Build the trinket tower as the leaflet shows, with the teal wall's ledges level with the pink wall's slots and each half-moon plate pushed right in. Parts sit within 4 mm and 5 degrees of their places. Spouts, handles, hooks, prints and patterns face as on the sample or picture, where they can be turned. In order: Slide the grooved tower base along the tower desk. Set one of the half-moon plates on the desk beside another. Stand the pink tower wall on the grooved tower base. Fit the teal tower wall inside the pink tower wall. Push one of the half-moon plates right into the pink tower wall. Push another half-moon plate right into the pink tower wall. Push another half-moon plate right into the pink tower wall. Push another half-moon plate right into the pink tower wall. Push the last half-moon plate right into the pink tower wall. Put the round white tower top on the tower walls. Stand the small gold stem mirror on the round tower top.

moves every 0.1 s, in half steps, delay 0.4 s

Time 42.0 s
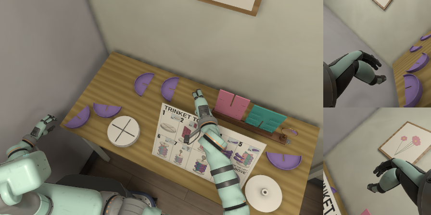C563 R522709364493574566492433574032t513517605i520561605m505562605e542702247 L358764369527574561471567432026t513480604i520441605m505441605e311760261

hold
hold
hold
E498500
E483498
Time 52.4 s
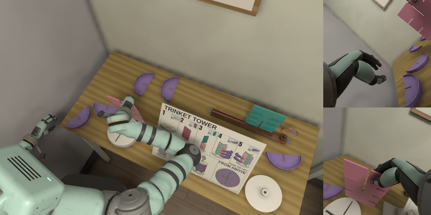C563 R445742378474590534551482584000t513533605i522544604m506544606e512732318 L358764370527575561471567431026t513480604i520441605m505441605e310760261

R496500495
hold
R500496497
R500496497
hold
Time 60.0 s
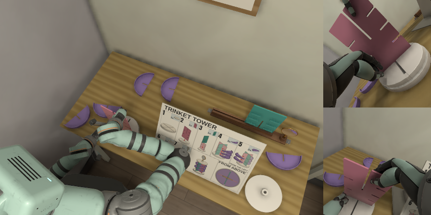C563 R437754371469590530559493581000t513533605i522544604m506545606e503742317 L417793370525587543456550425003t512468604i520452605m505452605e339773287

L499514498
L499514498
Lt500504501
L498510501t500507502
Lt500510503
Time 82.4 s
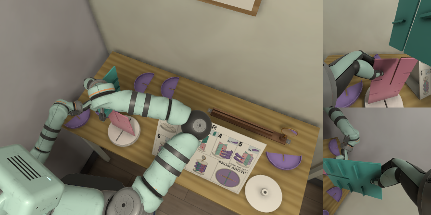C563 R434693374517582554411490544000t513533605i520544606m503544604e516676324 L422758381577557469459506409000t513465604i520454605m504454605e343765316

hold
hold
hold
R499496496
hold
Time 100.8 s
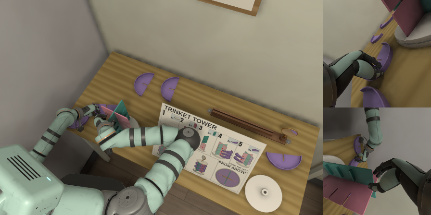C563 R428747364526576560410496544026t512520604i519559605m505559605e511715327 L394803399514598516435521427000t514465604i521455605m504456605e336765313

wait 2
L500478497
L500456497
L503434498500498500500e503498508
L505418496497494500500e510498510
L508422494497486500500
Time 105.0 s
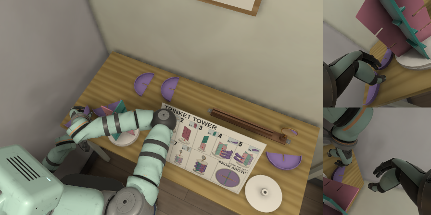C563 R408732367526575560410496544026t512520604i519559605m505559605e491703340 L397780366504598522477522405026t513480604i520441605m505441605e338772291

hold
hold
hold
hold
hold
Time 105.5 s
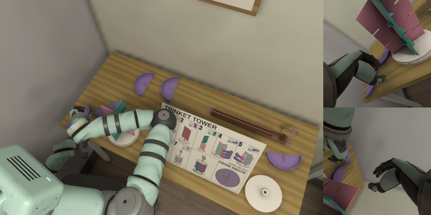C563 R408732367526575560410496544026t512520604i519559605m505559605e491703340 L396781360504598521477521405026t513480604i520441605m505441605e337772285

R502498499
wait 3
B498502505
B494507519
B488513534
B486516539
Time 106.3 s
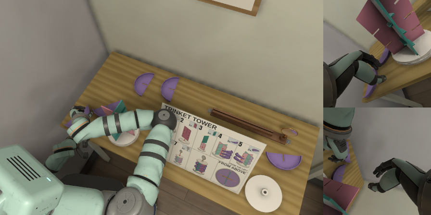C563 R408732367526575560410496544026t512520604i519559605m505559605e491703340 L396781360504598521477521405026t513480604i520441605m505441605e337772285

B488513533
B494507517
hold
hold
hold
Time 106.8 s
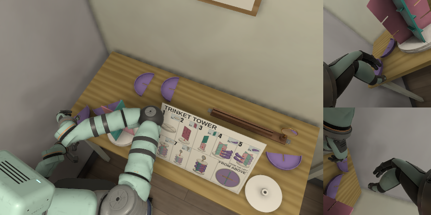C563 R392732362520575563407496535026t512520604i519559605m505559605e479703343 L381780354502598521486522403026t513480604i520441605m505441605e330772275

hold
hold
hold
hold
hold
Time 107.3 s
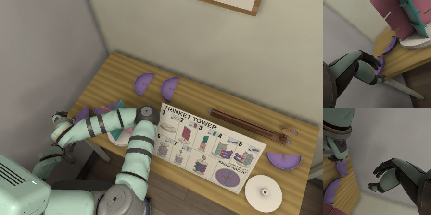C563 R391732362519576563406495534026t512520604i519559605m505559605e475703344 L380781354501598521488521403026t513480604i520441605m505441605e329772272

hold
R507506508500494504500t500501500i501499500m500499500 L479498500
R508516518499486510500 L452496500
R510530529498480517500 L433496500
R511542538500476523500 L426498499
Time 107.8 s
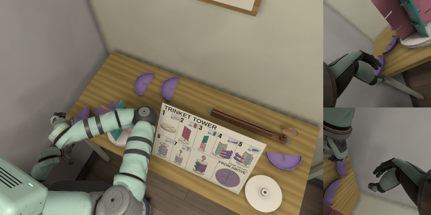C563 R389732361519575563406496534026t512520604i519559605m505559605e475703344 L378781353501598521488521403026t513480604i520441605m505441605e328772271

R508554542504478530500 L436498501e439480487
R502560543506486534500 L452496500
R492562535510498533500 L474496499
R482562524512510532500 L492498498
R478556518510520529500
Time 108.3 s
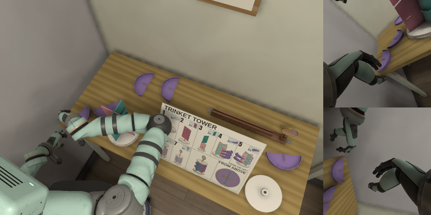C563 R391740369498577564403482519025t512521604i520558605m505558605e486711339 L363781354502598521488521403026t513480604i520441605m505441605e317769268

R479550512507528524500
R482548508503532521500 L501496497
R484544509501534518500
R493540511497536515500e437566444
R498538513494538513500e440550452
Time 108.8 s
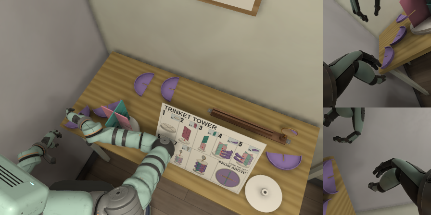C563 R387757378481568571414454522024t512521604i520558605m505558605e488738326 L359781354501598521488521403026t513480604i520441605m505441605e311767267

R505536513490536511500
R511534515486536508500
R516532516485536506500
R522532517482534506500
R524530518480532505500
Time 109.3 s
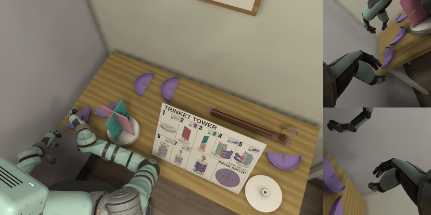C563 R385769382495568573432444548024t512521604i520558605m505558605e472759311 L359780354501598521488521403026t513480604i520441605m505441605e311767267

R527530519479532503500
R530530520479532503500
R533528520479530503500e467496503
R534530519478530501500e479488519
R535532521476530502500e488482530
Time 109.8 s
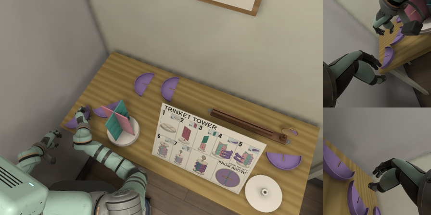C563 R391779387512580559455451575024t512521604i520558605m505558605e459764303 L359780354501598521488521403026t513480604i520441605m505441605e311767267

R535532521477528504500e491478533
R534532519479524503500e492478530
R527530514484518500500e496480528
R518524508488514500500e501484525
R511512503e506488518
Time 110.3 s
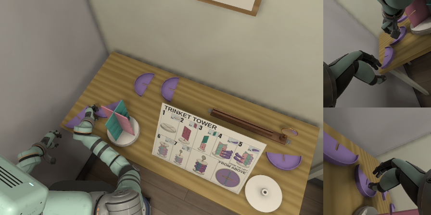C563 R400788392523590538478467592024t512521604i520558605m505558605e452762306 L358781354501598521488521403026t513480604i520441605m505441605e311767267

R504502500498502501500e507492512
R502498499
hold
hold
R501508497t500502500i500498500m500497500
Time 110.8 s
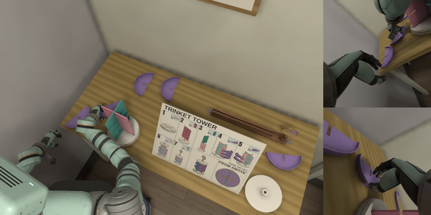C563 R406796395527594521493480598024t512521604i520558605m505558605e452757313 L358780354501598521488521403026t513480604i520441605m505441605e311767267

R500522496t500505500i500496500m500495500
R500526496500502500500m500495500
R501522495t500504500i500496500m500495500
Rt500504500i500496500m500495500
R501502497t500504500i500496500m500495500
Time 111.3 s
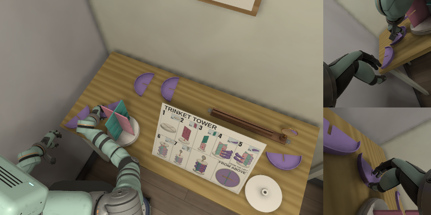C563 R406798395527594521493480598023t512522604i520557605m505557605e452757313 L359780354501598521488521403026t513480604i520441605m505441605e311767267

Rt500504500i500496500m500495500
Rt500504500i500496500m500494500
Rt500504500i500496500m500494500
Rt500505500i500495500
Rt500500499i499495500m500499499
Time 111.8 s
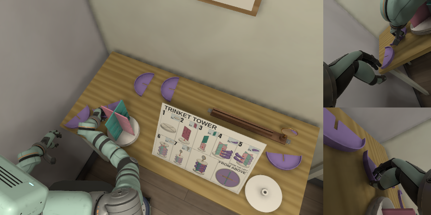C563 R406803394527594521494480598009t513528604i520551605m505549606e451757313 L359780354501598521488521403026t513480604i520441605m505441605e311767267

Rt500499500i499495500
Rt501507498i499498499m499495498
Rt502520493i498494497m499490496
Rt504530485i497490494m498486492
Rt504530484i497487494m498485491
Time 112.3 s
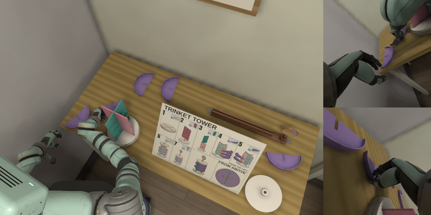C563 R405803394527594521494480598002t513531605i520545606m506544606e451757313 L359780354501598521488521403026t513480604i520441605m505441605e311767267

Ri497487493m497484490
Rt503528485m497484490
Rt504527486
Ri502486494
hold
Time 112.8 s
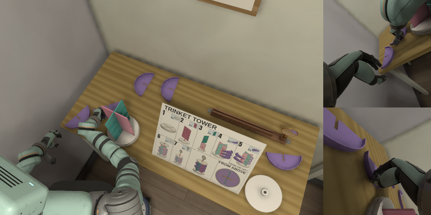C563 R405803394527594521494480598000t513534604i519545605m506543606e451757313 L359781354501598521488521403026t513480604i520441605m505441605e311767267

hold
Rt502527486m498486491
Rt501527486i500486493
hold
hold
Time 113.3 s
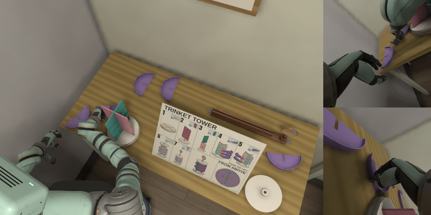C563 R405803394527594521494480598000t514534604i517546605m505542605e451757313 L359780354501598521488521403026t513480604i520441605m505441605e311767267

hold
hold
R502478499 Lt500502500i500498500m500498500
R501456497
R501432495503498501500
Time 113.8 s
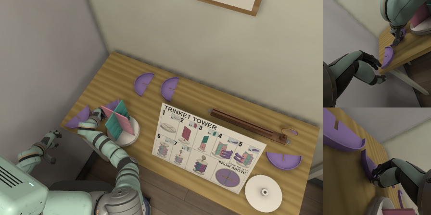C563 R405803394527594521494480598000t513533604i523542604m506543606e451757313 L359780354501598521488521403026t513480604i520441605m505441605e311767267

R501414490506496499500e512502500
R502400487509494499500
R501394486509490499500
R503392482511488498500
R504392479512488497500e510498506 L503496501
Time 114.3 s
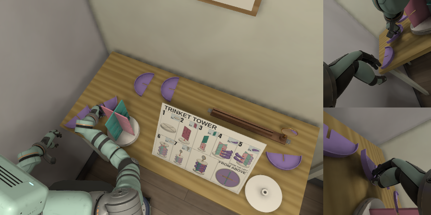C563 R405792394526594522493479598000t513533604i523542604m506544606e452758312 L358781354501598521488521403029t513481604i520440605m505439605e311767267

R507392477512488497500e527486523 L514484513496502493500
R513392479513486499500e544472539 L528470525491504484500
R519394477512484500500e555462547 L544456539487508478500
R527396475511484498500e558458547 L553444550486510471500
R536400474511482498500e551466533 L556438556485510467500
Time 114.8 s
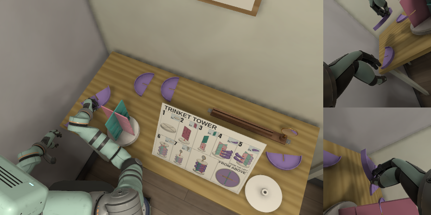C563 R406763389524591534483470594000t513533604i523542604m506544606e455758312 L359780354502598521488521403030t513482604i520440605m505439605e311767267

R547404473509480499500e544478516 L555438554485510467500
R562414471506480499500e550484506 L551438551487510466500
R576428472504480500500e562486499 L545440550489510465500
R592446474500482500500e578488487 L543444547491512464500
R603464477497482499500 L543450542492512466500
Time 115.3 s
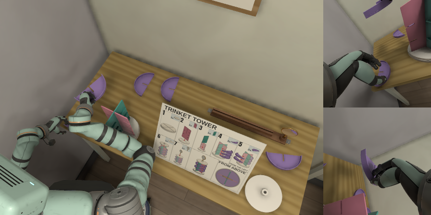C563 R413736384518587547468460586000t513533604i523542604m506544606e468749322 L373767367528596507484512402030t513482604i520440605m505439605e319768287

R605486478495484499500 L546458536492514466500
R607502477492484498500 L549468529492516466500
R604516476489486497500e586502429 L556476525491516468500
R599530475487488498500e568510419 L565482520489516469500e521484532
R591544470487488498500e554518410 L571498510491514473500e517486525
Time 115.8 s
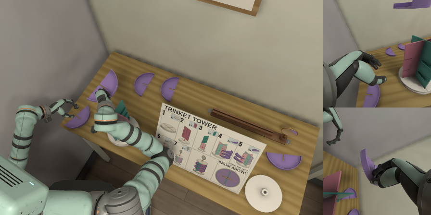C563 R436721377509586550452460578000t513533604i523542604m506544606e487746320 L386752380557582492476507403030t513482604i520440605m505439605e326762306

R580556467489488497500 L573512502494510478500e517492513
R565568460489490497500 L562518492496506486500e509496508
R547576454491492496500 L544520488e502498503
R526584450491492496500 L520514491
R508586447493492495500
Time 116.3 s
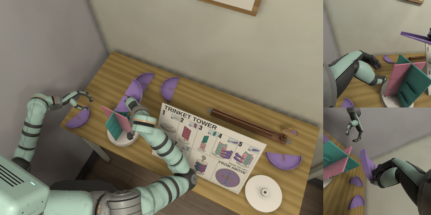C563 R462730370505590542441468574000t513533604i523542604m506544606e508747299 L404748385575561475463506407030t513482604i520440605m505439605e333758315

R493588444495494496500e459540410
R482588446496496498500e447540413
R473588449496496498500e443532418 L499498498
R470586453498496497500e440524421
R470584460498496497500e441518430
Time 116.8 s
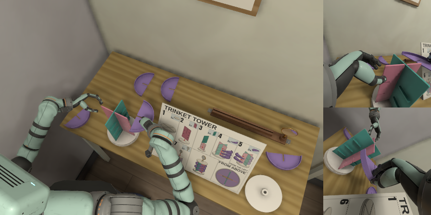C563 R472753357504593536434476571000t513533604i523542604m506544606e509757272 L413752383577558473462507408030t513482604i520440605m505439605e334758316

R470578469e447512445
R479562484499498498500e463508468
R490540499e481504490
R498518504e493502500
R501504502e499500503
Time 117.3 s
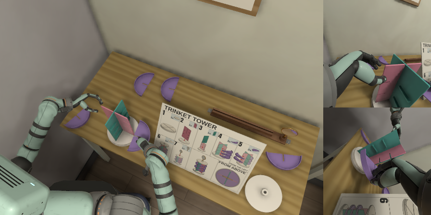C563 R465778344505594534431479569000t513533604i523542604m506544606e493765249 L413752383577558473462507408030t513482604i520440605m505439605e334758316

Re501500502
hold
hold
hold
hold
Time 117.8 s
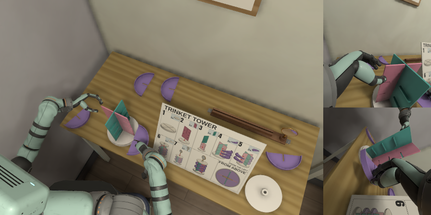C563 R463786344506594533430480569000t513533604i523542604m506544606e487766245 L413752384577558473462507408030t513482604i520440605m505439605e334758316

R497496499 L496498498
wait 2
L499496498
hold
L501498497t500498500i500503500m500503500
L510504494499502498500t500495500i500505500m500505500
L520512491m500505500e501500502
L523514489t500496500i500505500m500506500e493498504
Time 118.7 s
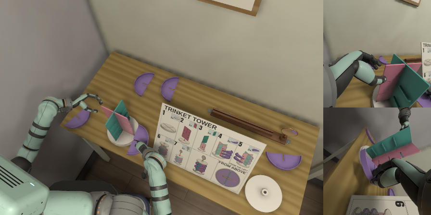C563 R463786344506594533430480569000t513533604i523542604m506544606e487766245 L412752383577558473462507408030t513482604i520440605m505439605e334758316

L523516489t500497500i500505500m500506500
L523514489t500497500i500505500m500506500
L522512490t500497500i500505500m500506500e504498500
L512506493t500497500i500505500m500506500e496496505
L502500496t500496500i500505500m500506500
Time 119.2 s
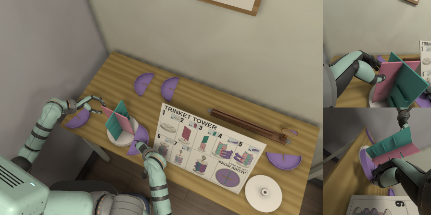C563 R463786344506594533430480569000t513533604i523542604m506544606e487766245 L417755382577557472461507408019t513477604i520445605m505446606e334758316

L499498498t500496500i500505500m500506500
Lt500496500i500506500m500501499
Lt499496500
Lt499496500i499501499
L500500496t500496499i498505499m500504499
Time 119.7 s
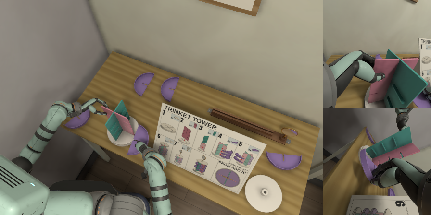C563 R463786344506594533430480569000t513533604i523542604m506544606e487766245 L421758380577557472461507408007t513472604i520453606m506454606e335758316

Lt502485494i497510496m499510496e491494505
L498502497t503476488i496516493m498514493
L498504497t504473486i495518492m498515491
L498504497t503473486i495518492m497516491
Li497518491
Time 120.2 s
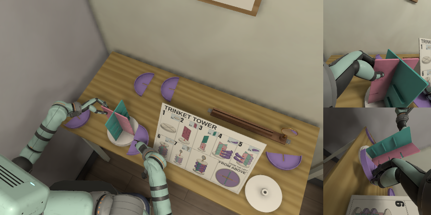C563 R463786344506594533430480569000t513533604i523542604m506544606e487766245 L421758380577557472462507408001t513468604i520455606m506454606e335758316

L499504498i495518491
hold
hold
R496498500503504501500
R493498500504508500500
R491496501503512498500
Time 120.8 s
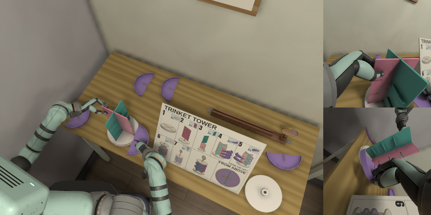C563 R463786344506594533430480569000t513533604i523542604m506544606e487766245 L421758381577557472462507408000t514467604i520456606m506456605e334757317

R491496501503514498500
R489496502504514500500
R489496502506512499500e474504492
R492496502505512497500e487502494
R496496500503510498500e493500495
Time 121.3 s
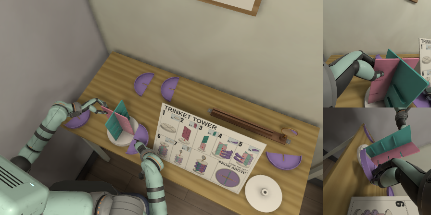C563 R462786345509593535435479573000t513533604i523542604m506544606e483767244 L421758381577557472462507408000t514467604i520456606m506456605e334757317

hold
Li495516492
R499498498
hold
hold
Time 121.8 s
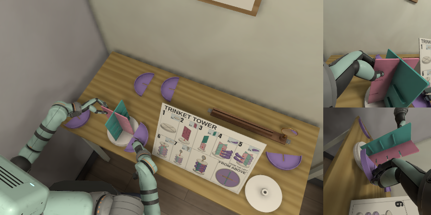C563 R460786345514592537443477579000t512533604i523542604m506544606e477768242 L421758381577557472462507408000t514467604i521456606m506456605e334757317

hold
R492496507500502500500e498502508
R487494514502504499500e498506517
R486496515e504504519
R489498513e508504518
R490496511e505502516
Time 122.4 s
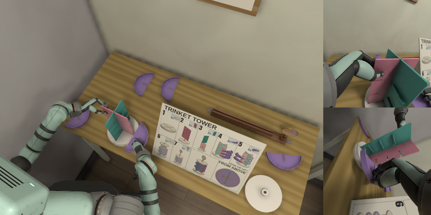C563 R460786346514592537443477579000t512533604i523542604m506544606e477768242 L421758381577557472462507408000t514467604i521456606m506456605e334757317

R492496509e498504513
R492496507
R495496503
hold
hold
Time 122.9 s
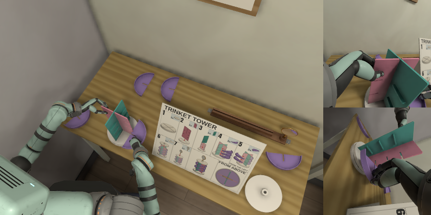C563 R457786349515592537444477580000t512533604i523542604m506544606e477769246 L421758381577557472462507408000t514467604i521456606m506456605e334757317

R501498502501496502500
R502498503501492502500
R498496508500492500500
R492496514
R487496517501498502500
R486496515
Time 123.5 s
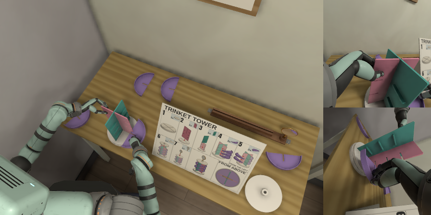C563 R456786350514591538444476579000t512533604i523542604m506544606e478770248 L421758381577557472462507408000t514467604i521456606m506456605e334757317

R490496511
hold
R496498500
hold
hold
